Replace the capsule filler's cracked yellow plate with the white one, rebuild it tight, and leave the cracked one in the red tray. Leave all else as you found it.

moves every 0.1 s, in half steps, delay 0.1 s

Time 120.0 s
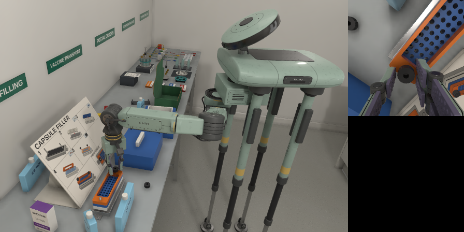C529 R454683466500600500410500456025e543623455

R500500500500610500500
R500500500500618500500
R500500500500616500500
R500500500500618500500
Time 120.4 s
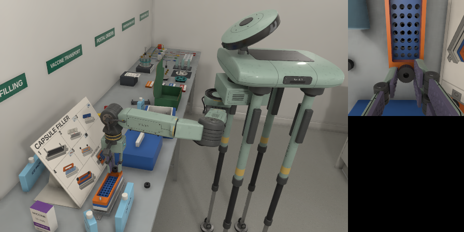C529 R454684466500600500408500538024e543629454

R500500500500620500500
R500500500500618500500
R500500500502620500500
R500500500500618500500
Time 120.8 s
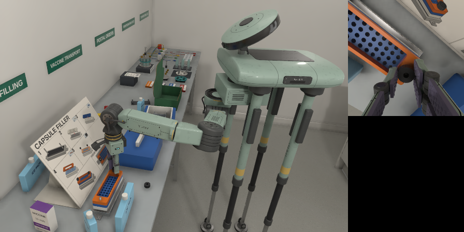C529 R454684466500600500473500596024e543633453

R500500500500616500500
R500500500500620500500
R500500500500618500500
R500500500500616500500
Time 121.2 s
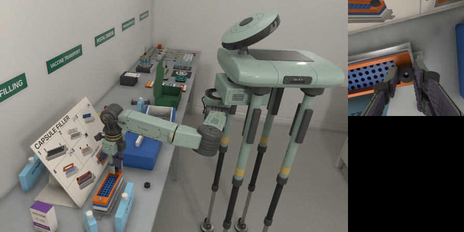C529 R454684466500600500558500581024e542637452

R500500500500620500500
R500500500500620500500e500498500
R500500500500618500500e500488502
R500500500500616500500
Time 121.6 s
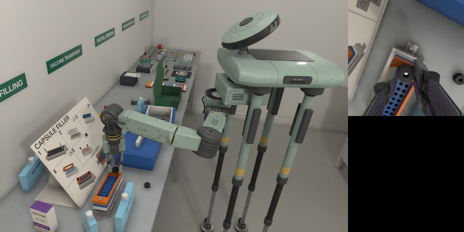C529 R454684466500600500600500504024e542637452

R500500500500616500500
R500500500500620500500
R500500500500618500500e502494500
R500500500500618500500e502484502
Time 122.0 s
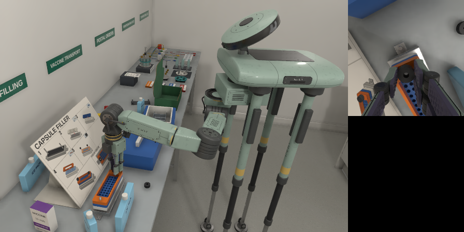C529 R454684466500600500566500425024e542638452

R500500500500618500500
R500500500500610500500
R500500500500570500500
hold
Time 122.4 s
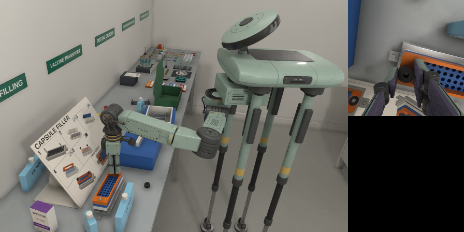C529 R454684466500600500497500400024e542639452

hold
R500500500500500500500
R500500500500492500510
R500500500500450500509
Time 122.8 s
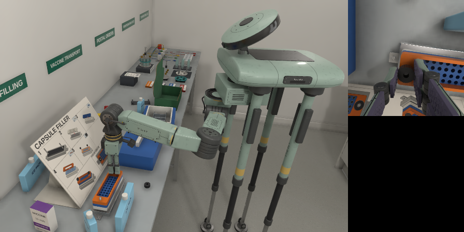C529 R454684466500600500499500400024e542639452

R500500500500406500500
R500500500500386500500
R500500500500382500500
R500500500500384500500
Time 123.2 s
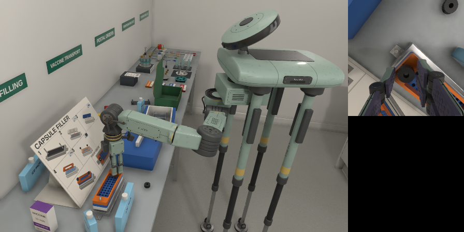C529 R454684466500600500570500429033e542636452

R500500500500380500500
R500500500500382500500
R500500500500380500500
R500500500500380500500
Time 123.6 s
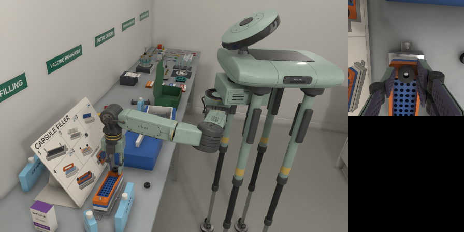C529 R454684466500600500599500512033e543631453

R500500500500382500500
R500500500500382500500
R500500500500382500500
R500500500500380500500
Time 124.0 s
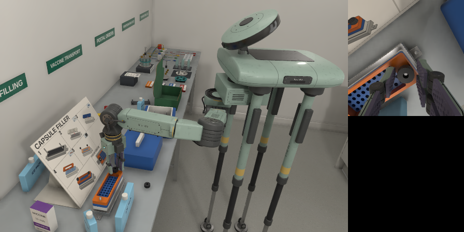C529 R454684466500600500553500585033e543627454

R500500500500382500500
R500498500500384500500e504480506
R500498500500382500500e502498500
R500500500500384500500
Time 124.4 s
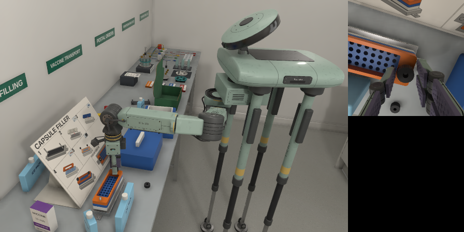C529 R454684466500600500468500595033e543623455

R500502500500380500500e500504498
R500500500498380500500e500504498
R500500500500380500500
R500500500500382500500e500500500
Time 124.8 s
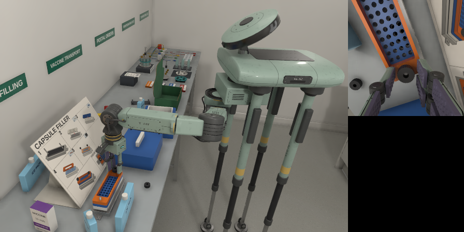C529 R454684466500600500406500533033e544622456

R502500500500382500500
R500502500500384500500e500502500
R500498500500396498482e500514496
R500500500500482500500
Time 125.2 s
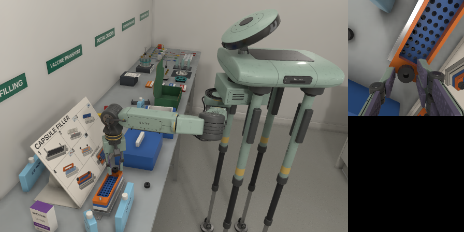C529 R454684466500600500413500451033e544624455

R500500500500570500500
R500500500500610500500
R500500500500620500500
R500500500500618500500
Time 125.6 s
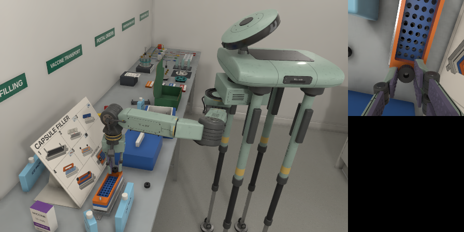C529 R454684466500600500402500518024e543628454

R500500500500618500500
R500500500500618500500
R500500500500618500500
R500500502500618500500
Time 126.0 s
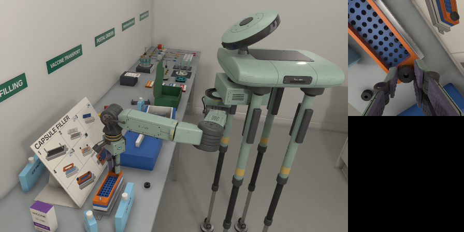C529 R454684466500600500451500587023e543633453

R500500502500620500500
R500500500500620500500
R500500500500620500500
R500500500500616500500e498524496
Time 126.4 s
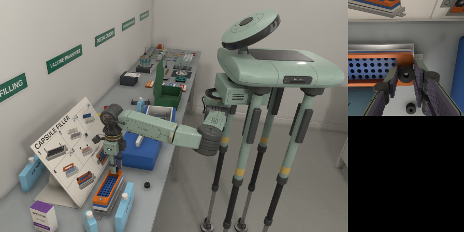C529 R454684466500600500539500592023e542636452

R500500500500618500500
R500500500500616500500
R500500500500618500500e502486502
R500500500500620500500
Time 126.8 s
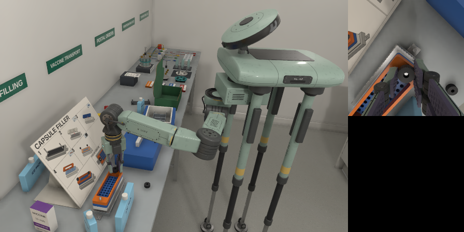C529 R454684466500600500596500527023e542638452

R500500500500618500500
R500500500500616500500
R500500500500618500500
R500500500500616500500e504484502
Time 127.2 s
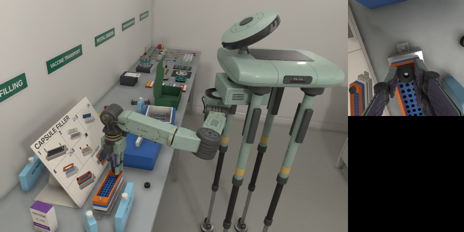C529 R454684466500600500581500442023e541640452

R500500500500618500500
R500500500500618500500
R500500500500612500500
R500500500500570500500
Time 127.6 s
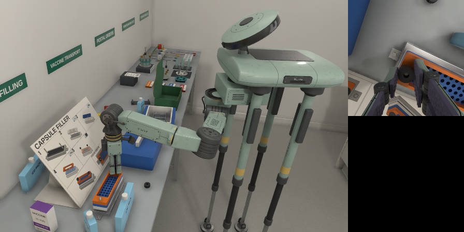C529 R454684466500600500508500400023e541639452

hold
hold
R500500500500500500500
R500500500500492500510
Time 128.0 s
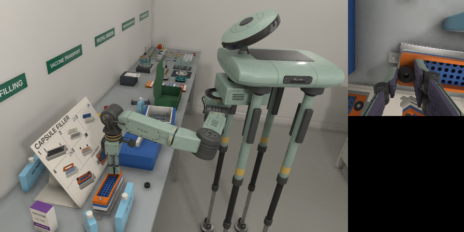C529 R454684466500600500497500400023e541640452

R500500500500450500509
R500500500500406500500
R500500500500388500500
R500500498500382500500
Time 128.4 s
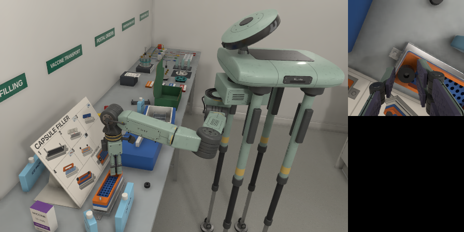C529 R454684466500600500553500415033e542637452

R500500498500382500500
R500500500500380500500
R500500500500384500500
R500500500500384500500e504472506
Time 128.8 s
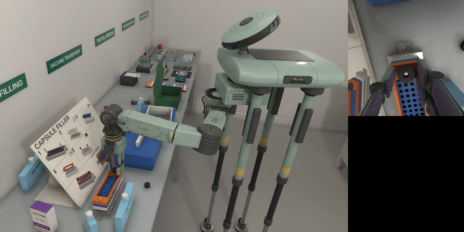C529 R454684466500600500600500499033e542634453

R500500500500382500500
R500498500500382500500
R500500500500384500500
R500500500500380500500
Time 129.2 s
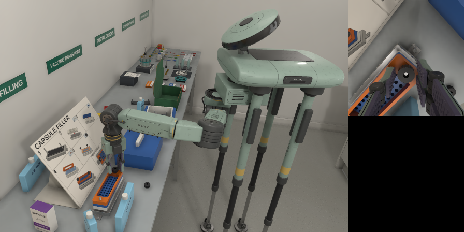C529 R454684466501600500571499571033e543628454

R500500500500382500500
R500500500500384500500
R500500500500380500500
R500498500500380500500e502498500
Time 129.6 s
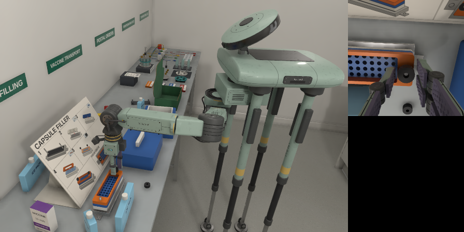C529 R454684466500600500488500599033e543622456

R500500500500384500500e500506498
R500502500500384500500e500498500
R500500500498382500500e500504498
R502500500500382500500
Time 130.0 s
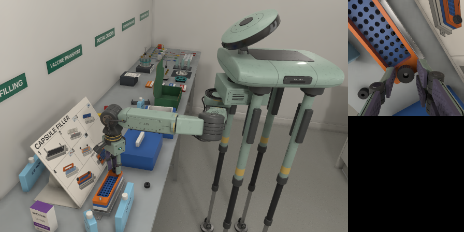C529 R454684466500600500416500554033e544623455

R500500502500380500500e500496502
R500498500500384498500e498504500
R500500500500382500500
R500502500500396500482e500510496
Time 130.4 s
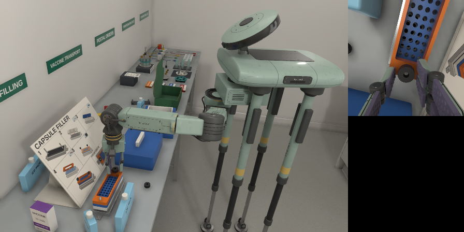C529 R454684466500600500406500467033e544622456

R500500500500482500500
R500502500500572500500
R500500500500610500500e496530492
R500500500500618500500
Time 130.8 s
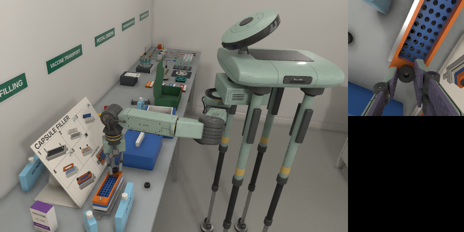C529 R454684466500600500400500495024e543628454

R500500500500620500500
R498500500500620500500
R498500500500618500500
R498500500500618500500
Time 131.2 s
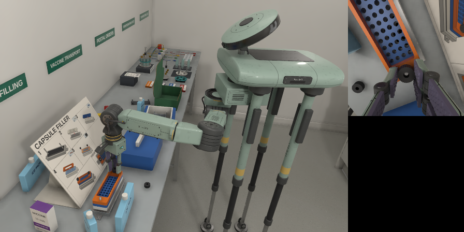C529 R454684466500600500434500575023e543633453

R500500500500620500500
R500500500500618500500
R500500500500618500500
R500500502500616500500
